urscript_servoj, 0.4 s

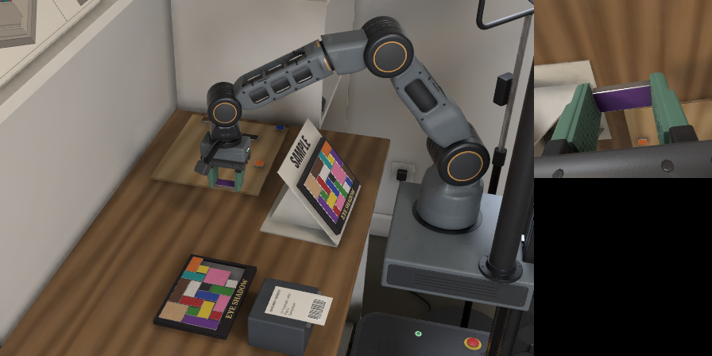R joints -20 29 87 0 64 109, 533 167 152, 0 -1 -100, 100 1 0, 46. Torso joints 415. Base. Camera 110 1479 1111, 20 -80 -57, -97 -25 1
servoj([-0.3415, 0.5072, 1.5149, -0.0058, 1.1206, 1.9062])
rq_move(129)
set_torso([0.415])
set_base([0.000, 0.000, 0.0000])

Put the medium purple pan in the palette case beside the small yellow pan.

servoj([-0.4910, 0.6678, 1.3964, 0.0009, 1.0805, 2.0777])
rq_move(156)
